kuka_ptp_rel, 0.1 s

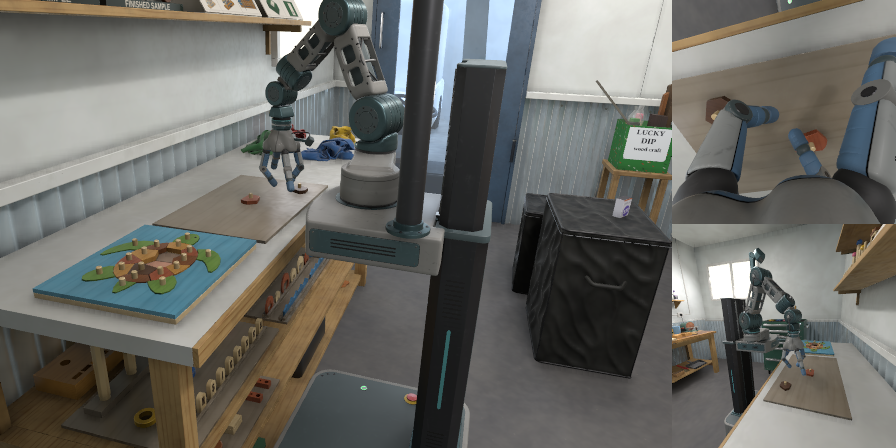R joints 81 -64 18 125 -1 37 -52, 390 -256 873, 0 1 -100, 82 57 1, 26, tips 0 -23 157, 124 0 138, 0 22 157, -124 0 138. Torso joints 592. Base. Camera -183 1101 1309, 26 -89 -36, -96 -29 3

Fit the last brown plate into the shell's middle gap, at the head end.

PTP_REL {A1 0.78, A2 2.80, A3 1.46, A4 -2.31, A5 -0.25, A6 0.92, A7 -2.85}
GRIP(26.5)
